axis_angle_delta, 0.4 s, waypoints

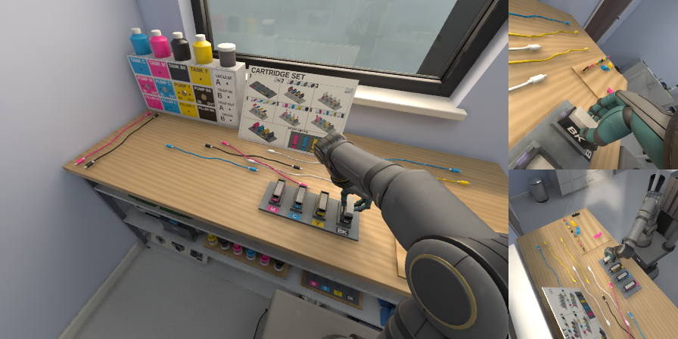R 418 47 70, 0 2 -100, 3 -100 -2, 15, tips 13 25 104, 20 53 105, 6 53 105. Base. Camera 15 188 551, 65 25 -72, 36 -93 0

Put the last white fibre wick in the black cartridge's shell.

position: 0.0 0.0 0.0; gripper: 2.3; thumb: 0.0 -0.5 0.0; index: 0.0 0.6 0.0; middle: 0.0 0.6 0.0
base: 0.0 0.0 0.0
